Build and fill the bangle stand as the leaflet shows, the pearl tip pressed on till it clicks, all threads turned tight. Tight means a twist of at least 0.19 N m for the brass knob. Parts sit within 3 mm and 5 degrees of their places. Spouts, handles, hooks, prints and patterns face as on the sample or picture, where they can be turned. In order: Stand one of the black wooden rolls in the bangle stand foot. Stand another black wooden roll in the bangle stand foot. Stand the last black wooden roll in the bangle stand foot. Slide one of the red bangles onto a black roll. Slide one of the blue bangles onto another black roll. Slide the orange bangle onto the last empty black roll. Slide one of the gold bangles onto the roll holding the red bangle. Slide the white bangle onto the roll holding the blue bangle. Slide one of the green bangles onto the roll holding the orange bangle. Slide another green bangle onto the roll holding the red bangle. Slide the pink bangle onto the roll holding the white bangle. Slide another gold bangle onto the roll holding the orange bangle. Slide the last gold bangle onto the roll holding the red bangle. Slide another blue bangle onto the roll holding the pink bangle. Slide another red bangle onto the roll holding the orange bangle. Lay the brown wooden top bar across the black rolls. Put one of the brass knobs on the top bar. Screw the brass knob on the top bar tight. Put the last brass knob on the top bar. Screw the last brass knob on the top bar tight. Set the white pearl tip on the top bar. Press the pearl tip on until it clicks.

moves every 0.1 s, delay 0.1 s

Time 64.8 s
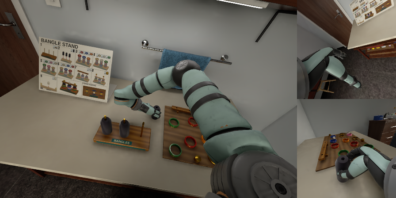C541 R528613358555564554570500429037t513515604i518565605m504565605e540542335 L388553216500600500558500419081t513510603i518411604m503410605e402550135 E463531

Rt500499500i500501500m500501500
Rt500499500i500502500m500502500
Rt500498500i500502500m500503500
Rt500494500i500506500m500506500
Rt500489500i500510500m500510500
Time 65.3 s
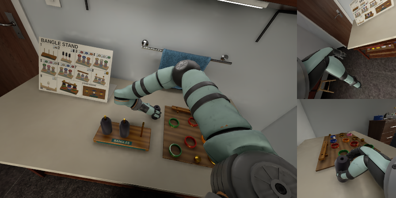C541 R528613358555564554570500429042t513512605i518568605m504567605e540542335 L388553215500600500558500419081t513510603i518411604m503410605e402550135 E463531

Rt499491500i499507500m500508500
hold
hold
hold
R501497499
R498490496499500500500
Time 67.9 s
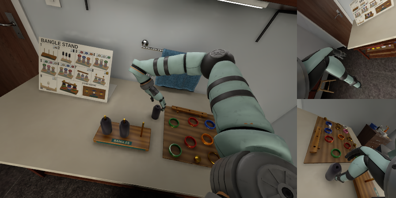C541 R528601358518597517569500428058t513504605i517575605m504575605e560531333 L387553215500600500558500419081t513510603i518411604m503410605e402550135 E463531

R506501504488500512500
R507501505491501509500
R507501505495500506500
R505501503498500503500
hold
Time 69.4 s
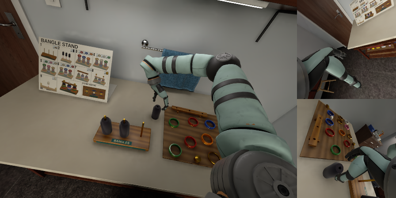C541 R531602360500600500568500427058t513504605i517575605m504575605e565533333 L387553215500600500558500419081t513510603i518411604m503410605e402550135 E463531

hold
R500505499
R499513498
R499518498499500500500
R500520499
R501517499
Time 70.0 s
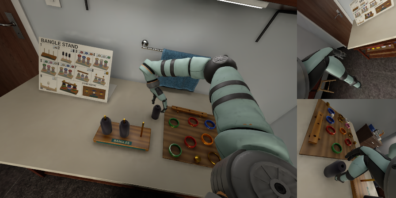C541 R530608360500600500568500427058t513504605i517575605m504575605e564536334 L387553216500600500558500419081t513510603i518411604m503410605e402550135 E463531

R501512499
R501506499
hold
hold
hold
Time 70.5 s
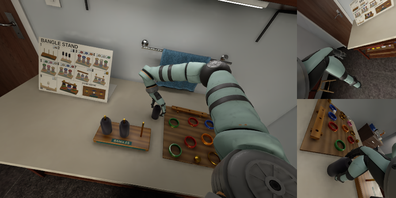C541 R530614360500600499568500427058t513504605i517575605m504575605e563540334 L387553215500600500558500419081t513510603i518411604m503410605e402550135 E463531

Rt500505500i500495500m500494500
Rt500510500i500489500m500489500
Rt500511500i500488500m500488500
Rt500511500i500489500m500489500
Rt500508500i500498500m500495500
Rt500499500m500501500
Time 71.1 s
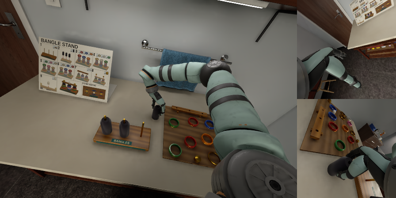C541 R530614360500600499568500427039t512512605i518565606m504563606e563540334 L387553215500600500558500419081t513510603i518411604m503410605e402550135 E463531

Rt501509499i500493499m500498499
Rt501518496i500486497m500494498
Rt502525494i500483496m500492498
hold
Rt502525494i499481496m500491498
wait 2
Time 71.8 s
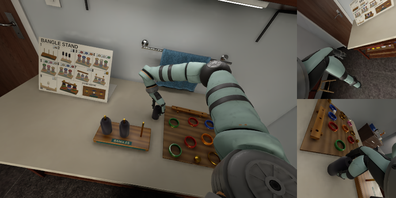C541 R530614360500600499568500427036t512514605i518563606m503561605e563540334 L387553215500600500558500419081t513510603i518411604m503410605e402550135 E463531

hold
R501491500
R500483499
R498476494500502500500
R496470489500504500500
R492465483500506500500t503526493i499482495
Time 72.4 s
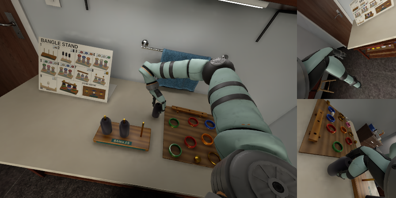C541 R530608359500600500568500426036t512513605i518563606m503561605e564536334 L388553215500600500558500419081t513510603i518411604m503410605e402550134 E463531

R489462477500507500500
R487461474500509500500
R486461472499510500500
R484463469499510500500
R483466467500510500500
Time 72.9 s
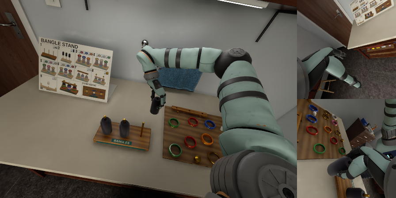C541 R523588347500600500556500417036t513514605i518563606m503561605e569528331 L387553216500600500558500419081t513510603i518411604m503410605e402550135 E463531

R482474464499509500500
R482484464499508500500
R484494468499507501500
R486501473499506501500
R491505481
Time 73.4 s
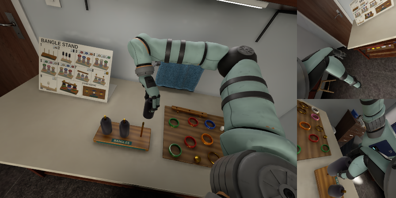C541 R513576329500600501543501410036t513514605i518563606m503561605e570527330 L387553216500600500558500419081t513510603i518411604m503410605e402550135 E463531

R495506488
R498503493499501500500
hold
hold
R501499500
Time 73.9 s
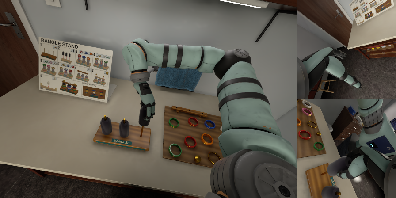C541 R510579323500600499539499408036t513514605i518563606m503561605e569529331 L387553216500600500558500419081t513510603i518411604m503410605e402550135 E463531

hold
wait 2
R500501500
R500504501
R500506501
R501506500
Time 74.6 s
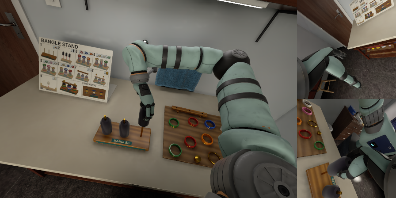C541 R510580323500600499539499408036t513514605i518563606m503561605e569529331 L387553216500600500558500419081t513510603i518411604m503410605e402550135 E463531

R501505500
R501504499
R501502499
hold
hold
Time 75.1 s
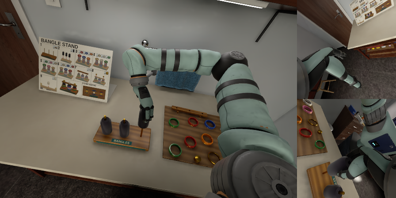C541 R510583323500600499539499408036t513514605i518563606m503561605e568531332 L387553216500600500558500419081t513510603i518411604m503410605e402550135 E463531

R501508499
R502519499
R502528500
R502534500
R502535500
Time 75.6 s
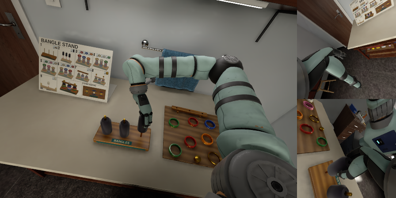C541 R510593323500600499539499408036t513514605i518563606m503561605e568534333 L387553216500600500558500419081t513510603i518411604m503410605e402550135 E463531

R502532500
R502525500
R502516500
R502507500
R502501500
